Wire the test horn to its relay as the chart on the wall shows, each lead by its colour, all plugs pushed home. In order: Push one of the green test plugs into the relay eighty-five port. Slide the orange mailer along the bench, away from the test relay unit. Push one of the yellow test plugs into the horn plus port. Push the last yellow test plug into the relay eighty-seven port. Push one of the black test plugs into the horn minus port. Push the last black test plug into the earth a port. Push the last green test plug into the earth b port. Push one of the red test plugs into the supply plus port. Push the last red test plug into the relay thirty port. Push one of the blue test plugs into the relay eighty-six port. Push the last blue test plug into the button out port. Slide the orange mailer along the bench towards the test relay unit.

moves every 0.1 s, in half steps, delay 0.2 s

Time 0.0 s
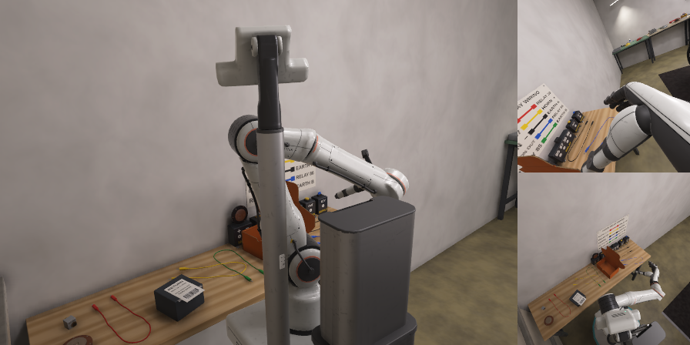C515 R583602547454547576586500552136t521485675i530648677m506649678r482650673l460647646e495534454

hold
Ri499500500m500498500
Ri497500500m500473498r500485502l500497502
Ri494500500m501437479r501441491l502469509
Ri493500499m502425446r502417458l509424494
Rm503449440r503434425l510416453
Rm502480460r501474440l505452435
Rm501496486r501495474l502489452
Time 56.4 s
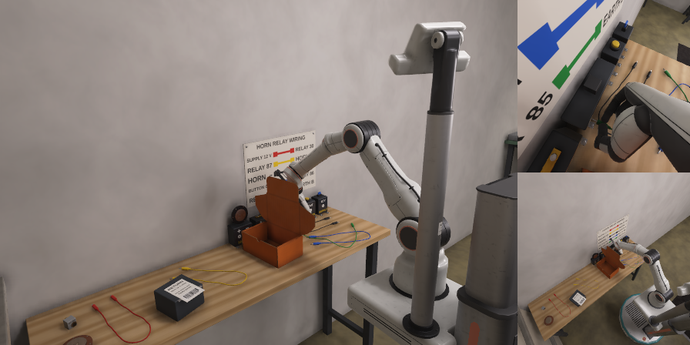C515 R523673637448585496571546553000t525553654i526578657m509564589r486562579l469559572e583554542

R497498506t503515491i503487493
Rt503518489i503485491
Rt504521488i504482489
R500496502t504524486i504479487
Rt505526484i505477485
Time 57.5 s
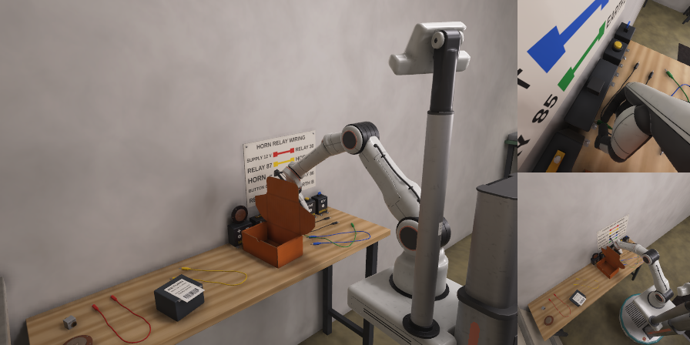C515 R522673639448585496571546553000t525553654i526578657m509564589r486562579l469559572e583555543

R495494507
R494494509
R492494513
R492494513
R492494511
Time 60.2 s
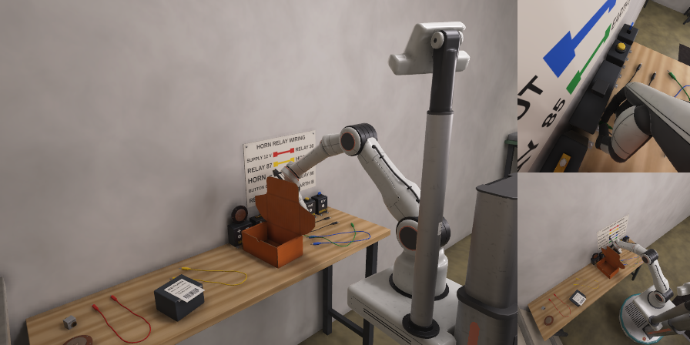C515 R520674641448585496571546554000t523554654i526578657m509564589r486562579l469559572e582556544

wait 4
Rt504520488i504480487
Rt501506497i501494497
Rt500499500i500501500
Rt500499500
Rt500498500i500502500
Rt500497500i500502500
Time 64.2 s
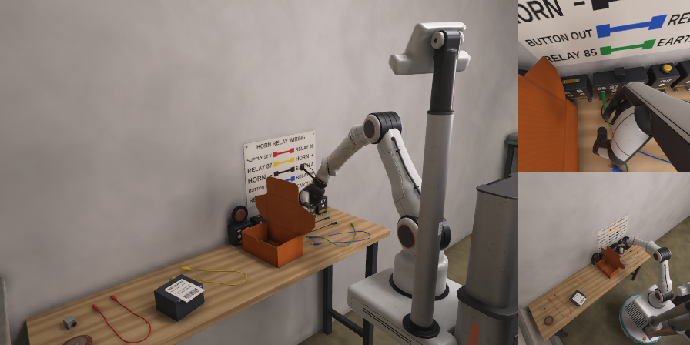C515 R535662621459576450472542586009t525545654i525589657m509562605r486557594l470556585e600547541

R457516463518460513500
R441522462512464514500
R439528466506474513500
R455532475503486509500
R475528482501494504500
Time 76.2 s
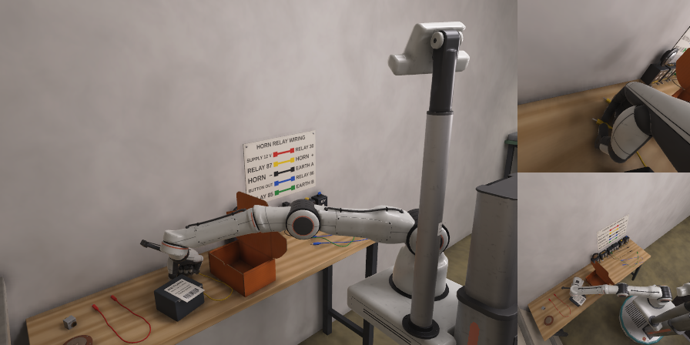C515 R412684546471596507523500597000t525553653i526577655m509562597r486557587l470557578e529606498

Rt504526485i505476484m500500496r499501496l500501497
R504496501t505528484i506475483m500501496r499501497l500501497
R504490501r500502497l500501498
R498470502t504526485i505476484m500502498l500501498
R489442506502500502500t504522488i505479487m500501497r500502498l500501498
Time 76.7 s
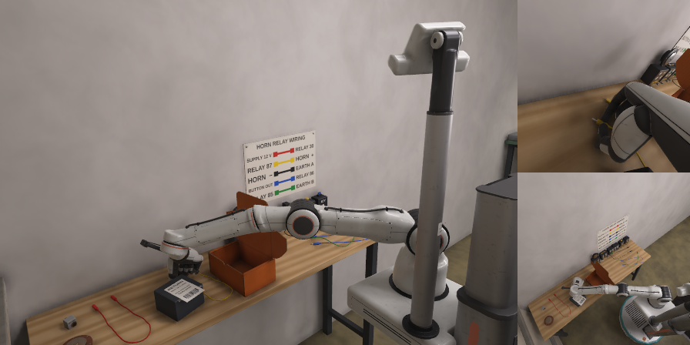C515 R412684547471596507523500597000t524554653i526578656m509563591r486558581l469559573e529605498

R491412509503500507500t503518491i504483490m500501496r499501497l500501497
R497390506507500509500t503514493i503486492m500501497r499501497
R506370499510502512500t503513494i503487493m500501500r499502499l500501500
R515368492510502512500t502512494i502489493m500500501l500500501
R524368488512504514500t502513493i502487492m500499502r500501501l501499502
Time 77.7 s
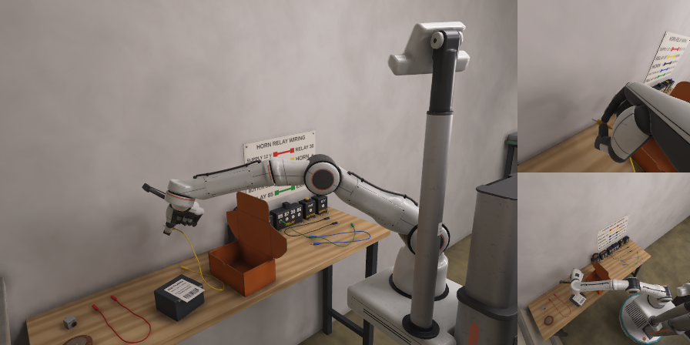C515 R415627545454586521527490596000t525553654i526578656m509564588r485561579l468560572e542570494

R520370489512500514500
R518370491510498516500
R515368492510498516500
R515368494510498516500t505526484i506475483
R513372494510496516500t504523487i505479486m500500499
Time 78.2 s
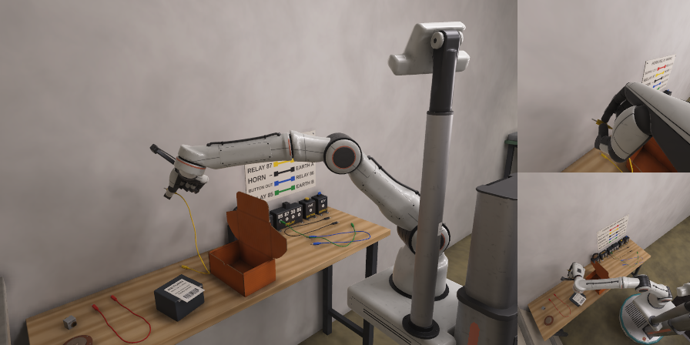C515 R420590543442576529528484595000t525553654i526578656m509564589r485561579l468560572e555554491

R515370496511496518500t504521488i505480487
R516372499511496518500t503517491i503484490m500501499r500501499l500501499
R516370499509496518500t503518491i503483490
R520372501509496518500t502515492i501486491
R522372503511496518500t502513493i496488493l501499500
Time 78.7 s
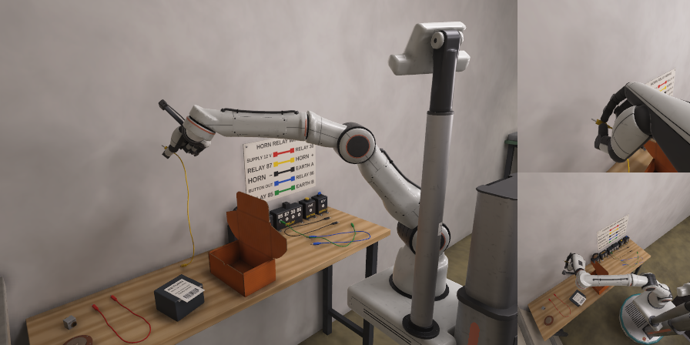C515 R423554542430563534527479594000t525553654i531578656m509565588r486562579l468560571e563547489

R523370506513496518500m500499501l501499501
R525370508513494518500t503514493
R525382510511494518500t503517491i503485491r500499501
R525404510510496516500t504520489i504482489
R517434507508498511500t505523486i505479486
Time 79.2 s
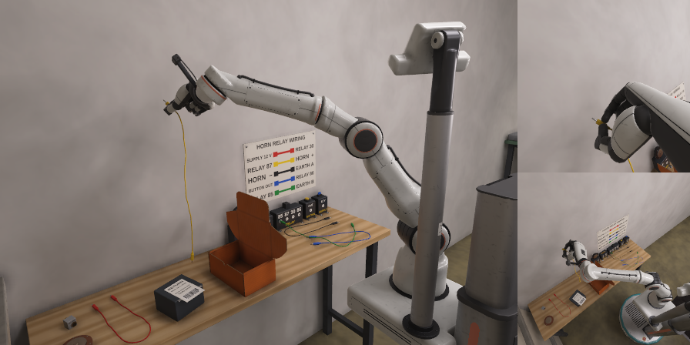C515 R429518543420547536527474593000t525553654i526578656m509564588r486562578l468560571e568543490

R508470501t505526484i505477484
Rt505529482i506475482
hold
Rt504525485i505477485r500501499
R504498501t503521488i504481488m500501498r499502497l500501498
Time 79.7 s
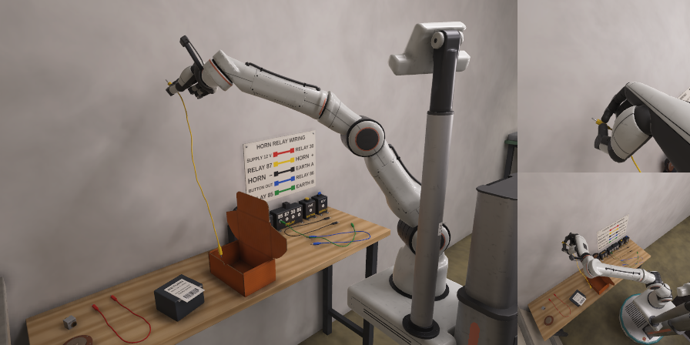C515 R431506544417541537527471592000t525553654i526578656m509564588r486561579l468560572e569542490

Rt503517490i503484491m500501497
Rt502513493i502488494m500501498
R506498501m500500501r500500501l501500501
hold
hold
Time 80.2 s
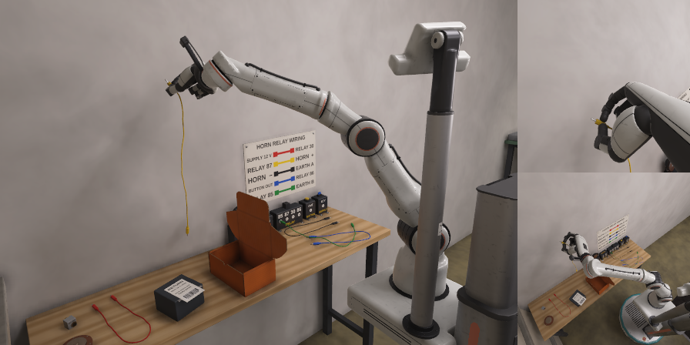C515 R431507544416540537527471592000t525553654i528578657m509565586r485562577l468561570e570542490

hold
Rt503513493i502489493m500499501r500499501l501499501
R504496501
R510474504503500505500
R519444509507498509500
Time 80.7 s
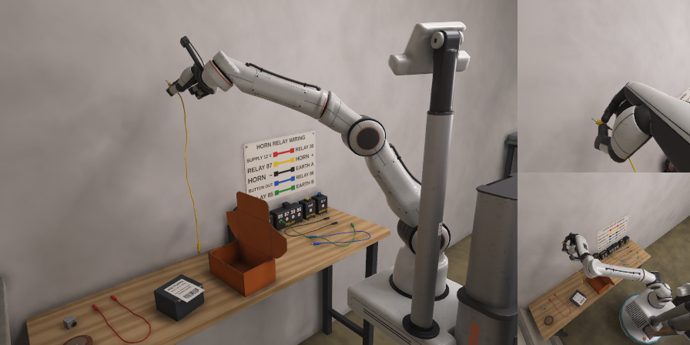C515 R431506545416540537527471592000t525553654i526578656m509564588r486562579l468560572e570542490

R530414515508496511500
R538394518512496514500
R543388523514498516500t503514492i503488493m500500501
R546388528514498516500t503517490i503485491
R551396533514498516500t504520488i504482489
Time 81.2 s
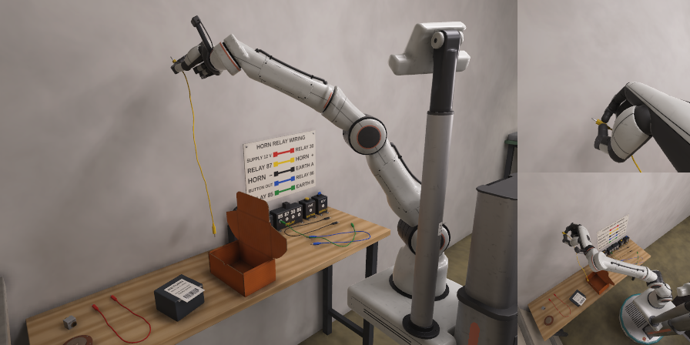C515 R437486548412529538528467590000t525553654i526578656m509564588r486561579l468560572e571541491

R558400540514500516500t504523486i504479487
R569408548512502514500t505526484i505477485
R576418555511504510500t505529482i506475483
R585434564507506505500
R588454569504508501500
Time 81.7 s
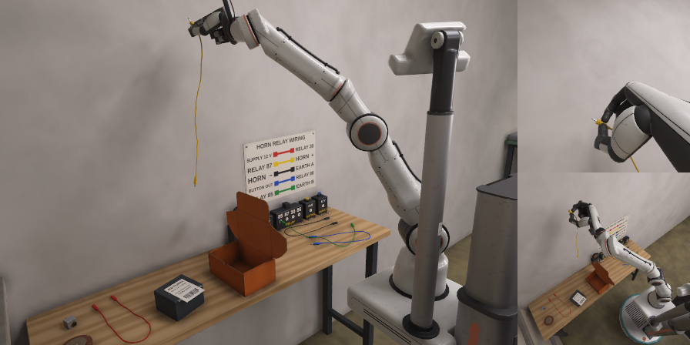C515 R453458559410513541533460586000t525553654i526578656m509564589r486561579l468560572e574540495

R595472574502512498500i506474482
R597490576501512494500
R595510576497512491500
R591530575495514491500
R582550570493516491500
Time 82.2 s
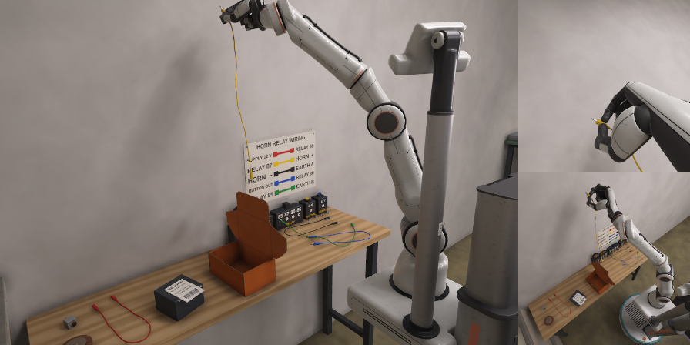C515 R477450580414514549539457581000t525553654i526578656m509564589r486561579l468560572e588534499

R575566565490516488500
R567582561488514488500
R560590556488514488500
R551598551488516488500
R545602546486516488500
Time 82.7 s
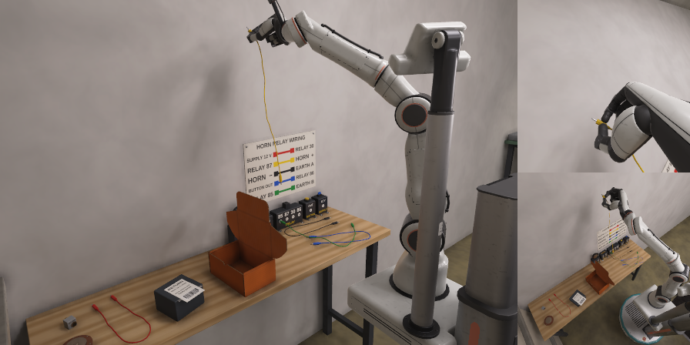C515 R498468598422525557544459580000t525553654i526578656m509564589r486561579l468560572e607530495

R538606543484514487500
R533608536482514487500
R526612530482516489500
R518612525481518491500
R511604518481518491500
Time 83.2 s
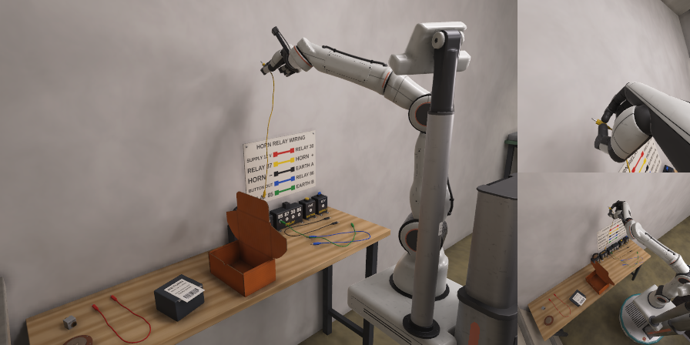C515 R509498610433541562551465579000t525553654i526578656m509564589r486561579l468560572e616529491

R505590509483516491500
R500568502487512494500
R498550502488508496500
R500526500
R502508500t505528482i505475483
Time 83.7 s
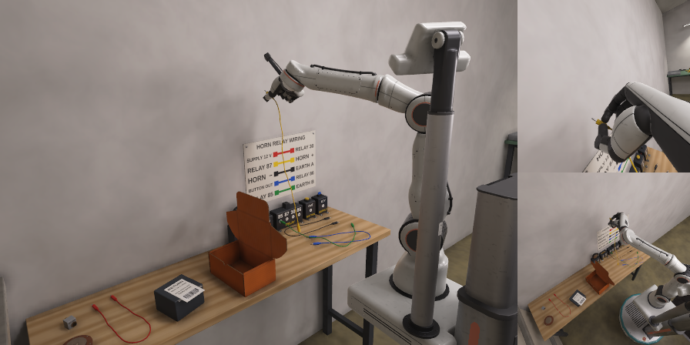C515 R511523614444553563559473576000t525553654i526578656m509564589r486561579l468560572e614529492

Rt505525484i505478486m500500499r500500499
R504498499498502500500t504521487i504481489m500501498r500501498l500501499
R502498498t504517490i503485492m500501497r500501497l500501498
Rt503513492i502489494r499501498
Rm500500501r499500500l501500500
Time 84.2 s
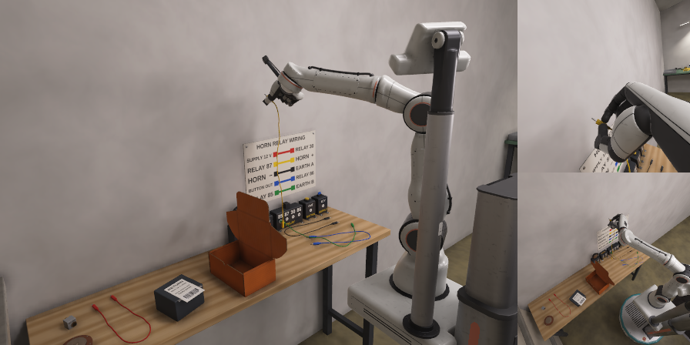C515 R511526614445555563561474575000t525553654i526578656m509565587r486562578l468560571e613529493

hold
Rr500500501l501499502
hold
hold
hold
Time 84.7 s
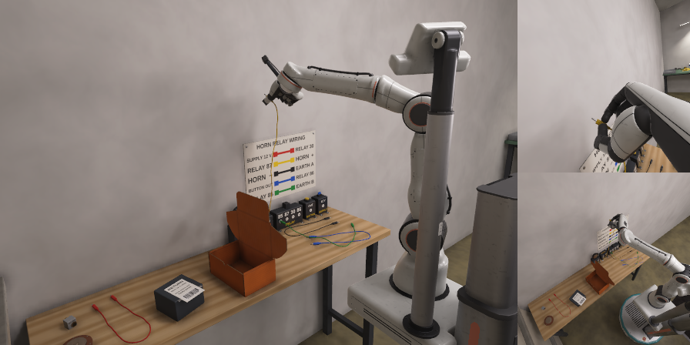C515 R511526614445556563561474575000t526553654i526578656m509565588r485562578l468560571e612529493

hold
hold
hold
hold
hold
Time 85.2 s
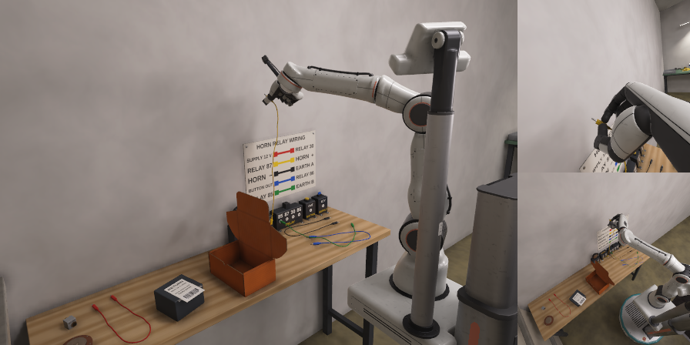C515 R511526614445556563561474575000t526553654i526578656m509565588r485562579l468560572e612529493

hold
hold
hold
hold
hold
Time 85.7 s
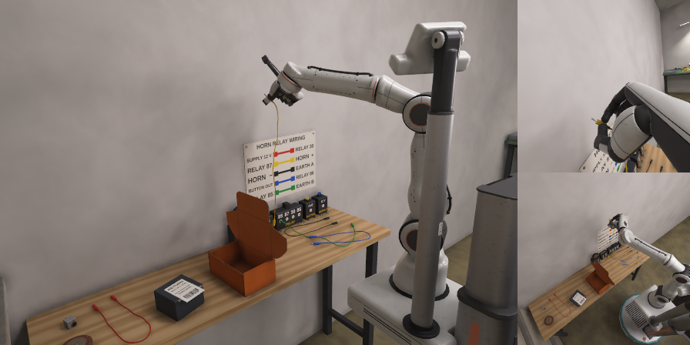C515 R511526614445556563561474575000t526553654i526578656m509565588r485562579l468560572e612529493

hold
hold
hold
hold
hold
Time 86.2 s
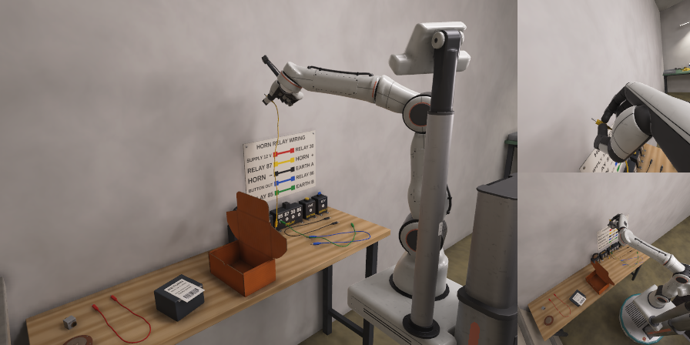C515 R511526614445556563561474575000t526553654i526578656m509565588r485562579l468560572e612529493

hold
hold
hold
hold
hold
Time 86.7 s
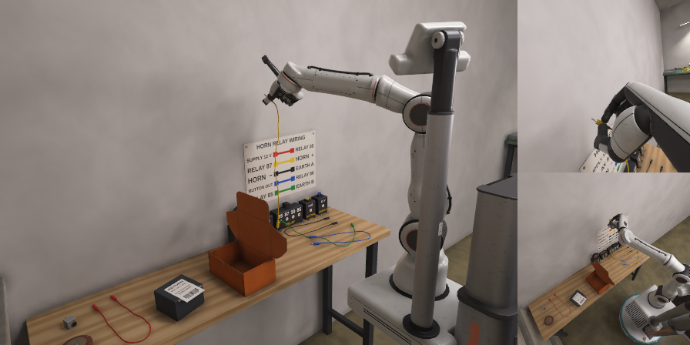C515 R511526614445556563561474575000t526552654i526578656m509565588r485562579l468560572e612529493

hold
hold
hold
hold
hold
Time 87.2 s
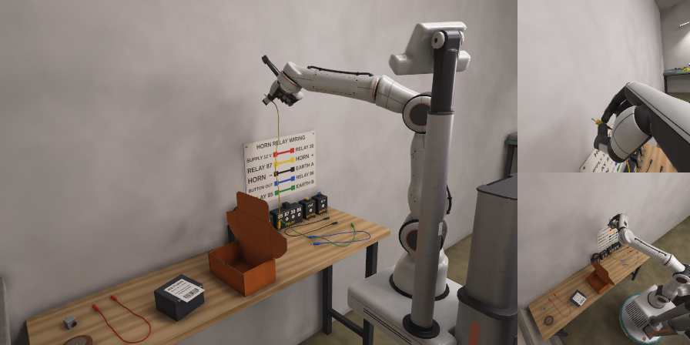C515 R511526614445556563561474575000t526552654i526578656m509565588r485562579l468560572e612529493

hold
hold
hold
R506516499
R509536497498500500500
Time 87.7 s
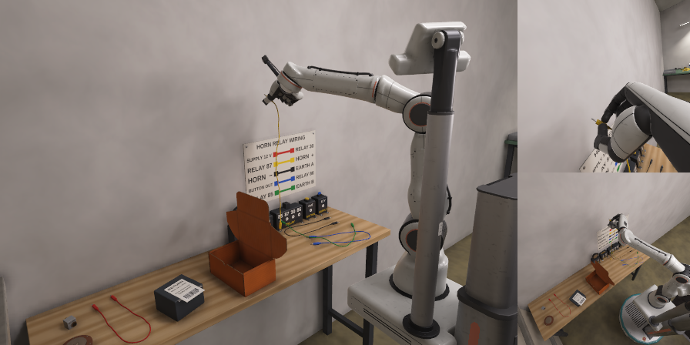C515 R511526614445556563561474575000t526552654i526578656m509565588r485562579l468560572e612529493

R515558494492500501500
R522572489486502500500t501515491i502488493m500499501r500499500
R531590483482502499500
R536602479478504498500t502518490i503486492
R540608478478504500500t503521488i504483490
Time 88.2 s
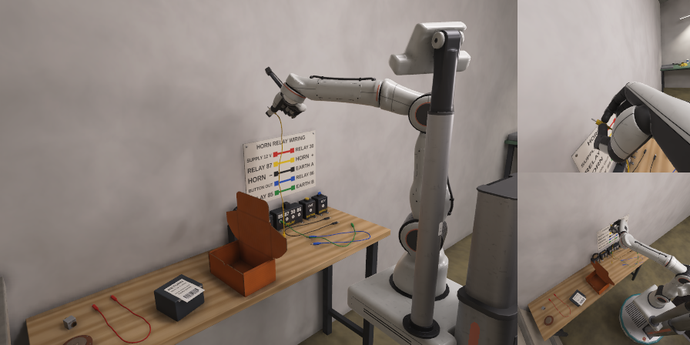C515 R514541612446560559561480577000t526553654i526578656m509564588r485561579l468560572e615529491

R538606478478504498500t503524485i504480487
R540608476476504498500t504526483i505478485
R540606476476504498500t504529481i505475483
R538608476478504498500i505475483
R538608476478506498500
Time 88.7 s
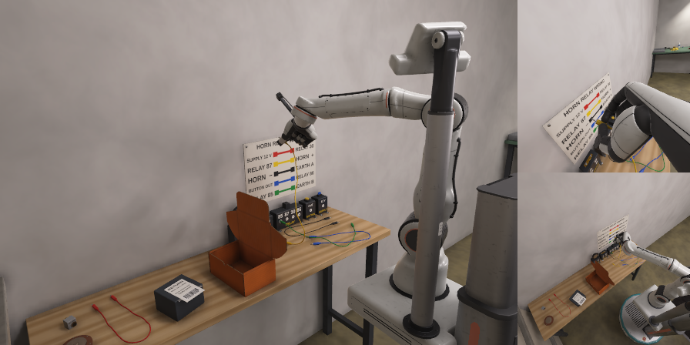C515 R524572605447571547564496577000t525553654i526578656m509564589r486561579l468560572e622529486

R534610477476506498500
R527612480474504498500
R515614482474504500500
R502614488474504500500
R481612493473504502500
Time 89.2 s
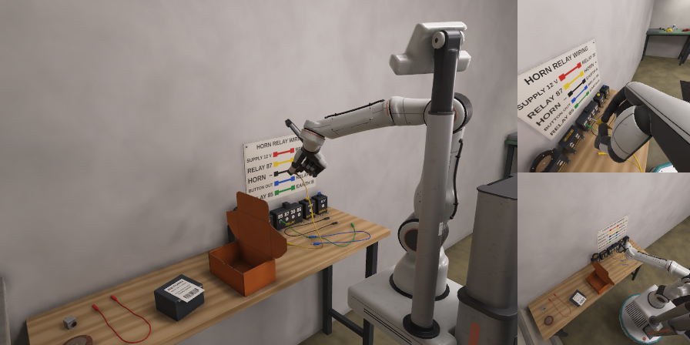C515 R533603599449579533567512573000t525553654i527578656m509564589r486561579l468560572e623529485

R462608498473504504500
R444600505473504504500
R434596510475504506500
R431592513476502508500
R430592517478502511500
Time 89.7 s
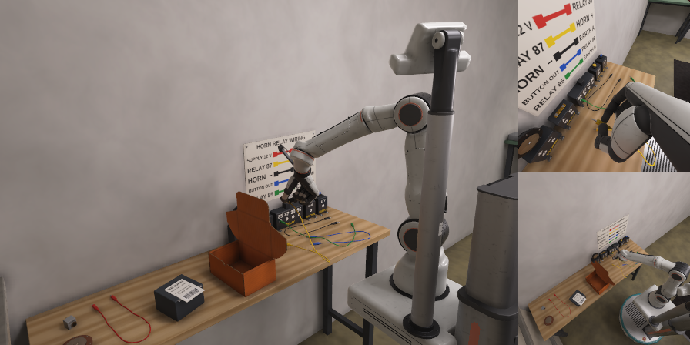C515 R522634597447584515569532565000t525553654i527578656m509564589r486561579l468560572e608530498

R428590517480500511500
R425588510480500511500
R420576491480498509500
R413564474483498507500
R418550467487498504500
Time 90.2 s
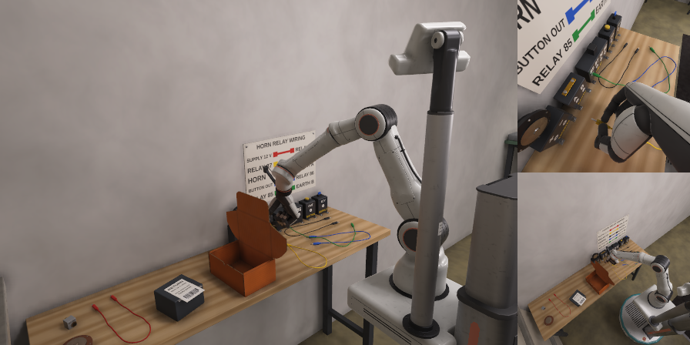C515 R502659600441581499567550555000t525553654i527578656m509564589r486561579l468560572e587538517

R431540473489498502500
R447530487492498501500
R465522504
R483508505500498502500
R496500501
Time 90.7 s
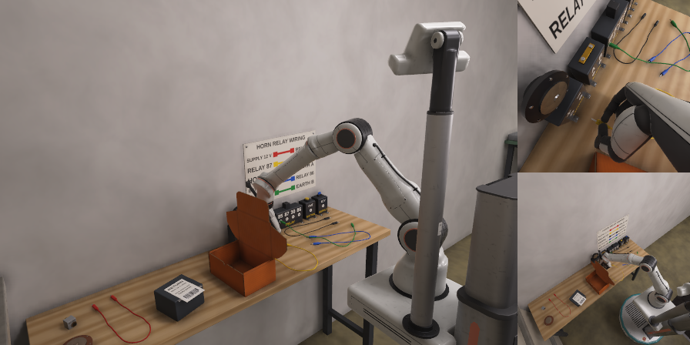C515 R483672594440579489566557550000t525553654i527578656m509564589r486561579l468560572e572549525

hold
Rt504525484i504478486m500501499r500501499l501500500
Rt503521487i503482489m500501497r500502498l500501498
Rt502517489i502486492m500501497r500501497
R502496498t502513492i501490494r500501498
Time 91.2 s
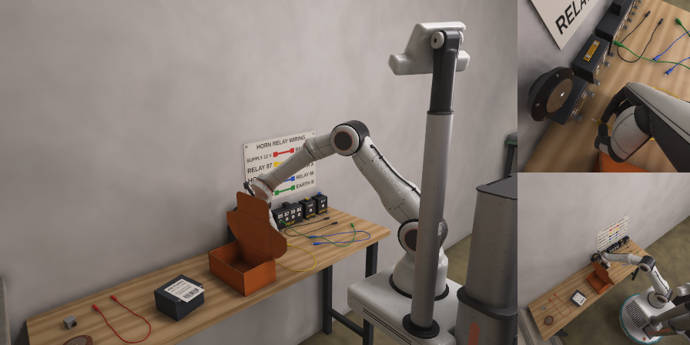C515 R481673594439579489565557550000t525553654i527578656m509564588r486562579l468560572e570551526

R500496498i502490495m500500501r499500500l501500501
hold
Rm500499502r500499502l501499502
hold
hold
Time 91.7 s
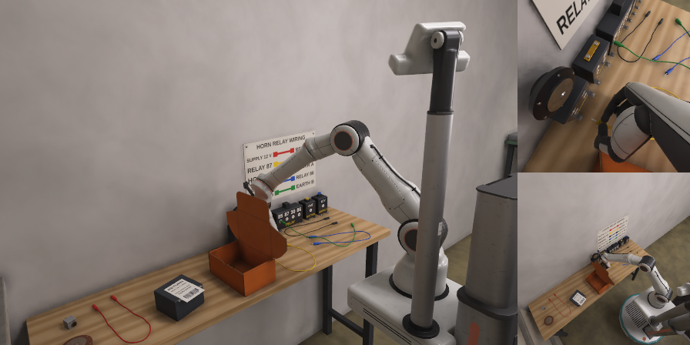C515 R481673594439579489565557550000t526553654i527578656m509565587r485562578l468560571e570551526

hold
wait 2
R494498513498500500500
R484498524
R481500527498502500500
R484498524t502516491i502486492m500500501
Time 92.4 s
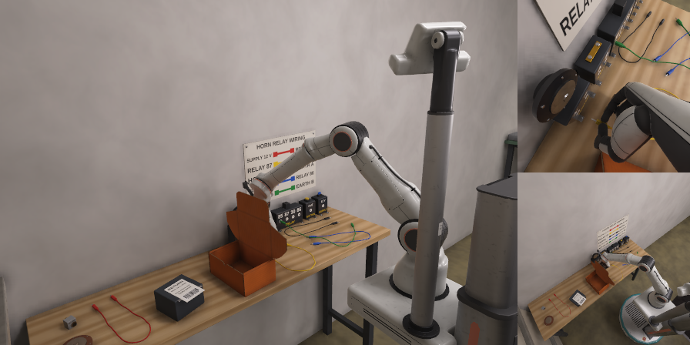C515 R480673596440579488565557550000t526553654i527578657m509564588r486561579l468560572e570552527

R487498518t502519489i502483490
R492498515t503522487i503481488
R494498511t502518489i500484490m500501499r500501499l501500499
R497498508t502514492i498488493
R497498506t503513493i499489494l501500500
